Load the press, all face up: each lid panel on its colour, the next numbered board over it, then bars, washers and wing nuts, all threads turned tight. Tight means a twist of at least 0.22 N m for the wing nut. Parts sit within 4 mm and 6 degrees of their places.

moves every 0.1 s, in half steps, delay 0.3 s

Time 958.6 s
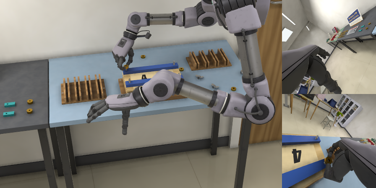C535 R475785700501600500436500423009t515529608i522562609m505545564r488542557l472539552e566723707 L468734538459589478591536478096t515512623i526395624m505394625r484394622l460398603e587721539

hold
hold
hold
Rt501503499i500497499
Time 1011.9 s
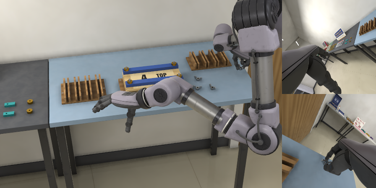C535 R612800718500600500600500503004t514532625i521559626m505544568r488541560l473538555e642719669 L473734545454589493577536447096t515512623i526395624m505394625r484394622l460398603e585721505

R500472500
hold
hold
hold
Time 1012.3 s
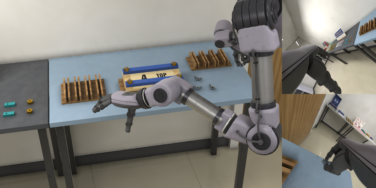C535 R612794718500600500600500503004t514532625i521559626m505544568r488541560l473538555e646717670 L473734545454589494577536447096t515512623i526395624m505394625r484394622l460398603e585721505

hold
B502502502
B507510509
B514524519
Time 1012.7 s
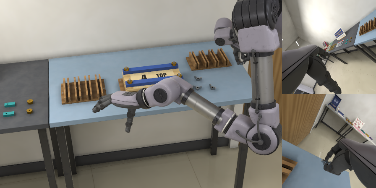C535 R612793718500600500600500503004t514532625i521559626m505544568r488541560l473538555e647716671 L473734545454589493577536447096t515512623i526395624m505394625r484394622l460398603e585721505

R493500495 B520537529
B524544535
B526547537
B526546536
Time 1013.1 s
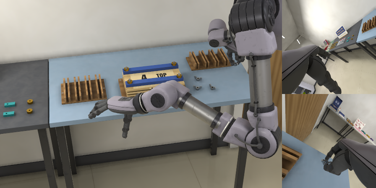C535 R601792714500600500600500507004t514532625i521559626m505544568r488541560l473538555e640716669 L468734535454589492579536451096t515512623i526395624m505394625r484394622l460398603e583721501

B522538531
B515527522
B507513511
hold
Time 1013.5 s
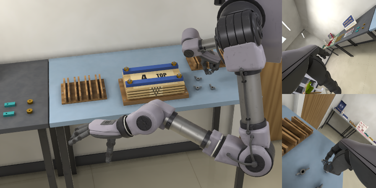C535 R569793697500600500598500518004t514532625i521559626m505544568r488541560l473538555e614716658 L457734505455588487584536459096t515512623i526395624m505394625r484394622l460398603e575721484

hold
hold
R499502499499500501500
hold
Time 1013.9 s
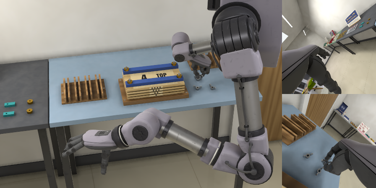C535 R561792693501600500598499521004t514532625i521559626m505544568r488541560l473538555e604716652 L455734497456589486585536462096t515512623i526395624m505394625r484394622l460398603e573721477

hold
hold
R496494501499488501500
R490488502500474503500
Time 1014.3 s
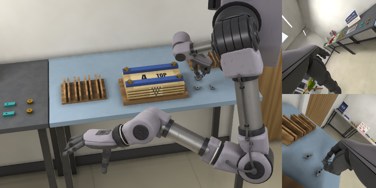C535 R562793693500600500598500521004t514532625i521559626m505544568r488541560l473538555e604716653 L455734497456589485585536462096t515512623i526395624m505394625r484394622l460398603e573721478

R486480500499458504500
R482476499497444506500
R477472500497436506500
R475470500497434506500
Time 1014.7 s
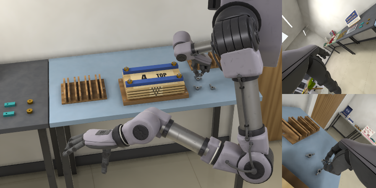C535 R560791693499600499594502534004t514532625i521559626m505544568r488541560l473538555e606716652 L455734497456589485585536462096t515512623i526395624m505394625r484394622l460398603e573721478

R473468499499436504500
R473468496499434504500
R473470493500434503500
R472468492501434501500
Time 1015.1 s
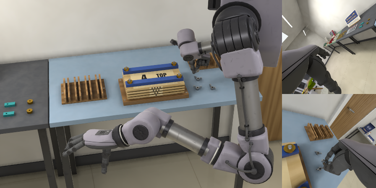C535 R556785693496600496572506569004t514532625i521559626m505544568r488541560l473538555e613713650 L455734497456589485585536462096t515512623i526395624m505394625r484394622l460398603e573721478

R470470491501434501500t503507498
R469472489503432503500t503506499i500495499
R469472486503432503500t503507498
R470472485503434503500i499493498
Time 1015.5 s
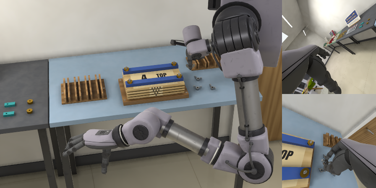C535 R549778692497600494530506595004t514532625i521559626m505544568r488541560l473538555e621709651 L455734497456589485585536462096t515512623i526395624m505394625r484394622l460398603e573721478

R470476482504434501500t501507498i499492497m500500499l500500499
R471484481504436501500t501507498i499491497r500500499l500501499
R473500479504436501500t501508498i499491497m500501498r500501498l500501498
R477514483504440501500m500501498
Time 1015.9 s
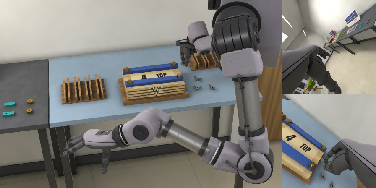C535 R543772689499600495479504598004t516533624i522560626m505544568r488541560l473538555e628701655 L455734497456589485585536462096t515512623i526395624m505394625r484394622l460398603e573721478

R484518488503452500500
R493516493501468501500m500500499r500500499
R497512497t501507498i499493497
R500504500500496500500t501505499i499494498m500500501r500500501
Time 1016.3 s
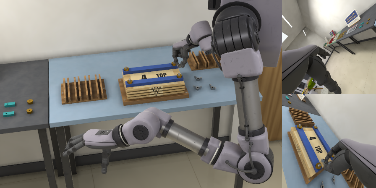C535 R536772684500600500432500574004t515532624i521559626m505545566r488542558l472539553e630697659 L455734497456589485585536462096t515512623i526395624m505394625r484394622l460398603e573721478

Rr500499502l500500501
R500500500m500499502l500499502
R500502500
R501510499
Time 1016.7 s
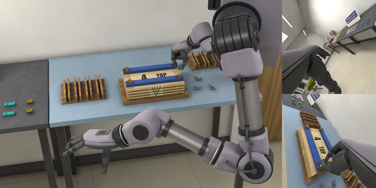C535 R536774684500600501424500565004t515532625i521559626m505545565r488542558l472539552e630696659 L455734497456589485585536462096t515512623i526395624m505394625r484394622l460398603e573721478

R501518499
R501522499
R499522501
R499518504
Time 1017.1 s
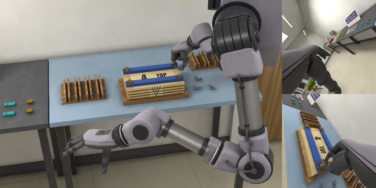C535 R536775684500600500425500566004t515532625i521559626m505544567r488541559l473538554e630697658 L455734497456589485585536462096t515512623i526395624m505394625r484394622l460398603e573721478

R500514506
R500512503
R500512500
hold
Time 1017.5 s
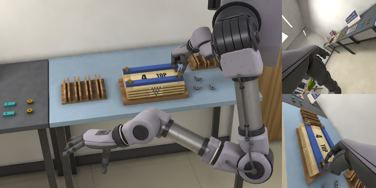C535 R536780684500600500425500566004t515532625i521559626m505544567r488541559l473538554e629700655 L455734497456589485585536462096t515512623i526395624m505394625r484394622l460398603e573721478

hold
hold
hold
hold
hold
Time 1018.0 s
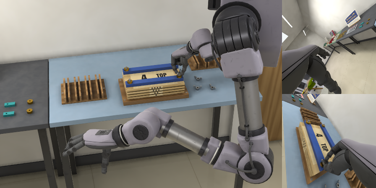C535 R536781684500600500425500566004t515532625i521559626m505544567r488541559l473538554e628702653 L455734497456589485585536462096t515512623i526395624m505394625r484394622l460398603e573721478

R503500500
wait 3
R501500499t501503499i500497499
R501498496t500499500i500499500
R503496497i500501500
R506496500500502500500
R511498503500504500500t500498500i500500499
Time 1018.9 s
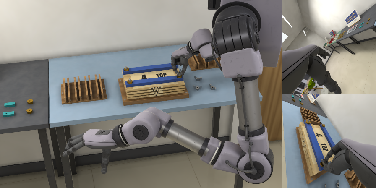C535 R536781684500600500425500566004t515532625i521559626m505544567r488541559l473538554e629702653 L455734497456589485585536462096t515512623i526395624m505394625r484394622l460398603e573721478

R516498504500504500500t500498500
R523498505500504500500t500495500i500503499
R530500504500506500500t500493500i501506499m500500503r500499503l500499502
R534502494500506500500t500490500i501509499m500500505r500499505l500499504
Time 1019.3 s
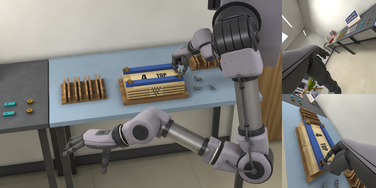C535 R537781684500600500426500567007t515531625i522563627m505544567r488541559l473538554e630701654 L455734497456589485585536462096t515512623i526395624m505394625r484394622l460398603e573721478

R537502482499508499500t500492500i501508498m500500506r500499505
R529500473499508499500l500500503
R516500466500508500500r500500502
R499500463500508500500i500496500m500500501
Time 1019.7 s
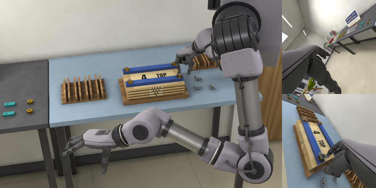C535 R543780684500600501428500570019t515524625i523573626m505543570r489540562l473538556e633697655 L455734497456589485585536462096t515512623i526395624m505394625r484394622l460398603e573721478

R485500466499506501500i499494500
R474498475499506501500i499493500
R466496484500506500500i499494500
R460498492500506500500i500496500
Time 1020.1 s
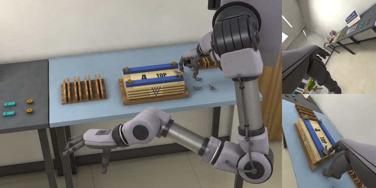C535 R547780679500600500432500574028t515519625i524581625m505543573r489540565l473538559e636698647 L455734497456589485585536462096t515512623i526395624m505394625r484394622l460398603e573721478

R460500503500506500500i500499501
R468500516500506500500
R476500527500506500500i500504501
R491500535500506500500i500505501
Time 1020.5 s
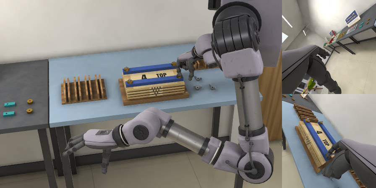C535 R541780674500600500437500578023t515519625i523570624m505543574r489540566l473538559e632706639 L455734497456589485585536462096t515512623i526395624m505394625r484394622l460398603e573721478

R508502535500508500500i501506501
R523502525500508500500i500505501
R530502512500508500500i500505501
R531502502501508499500i500503500
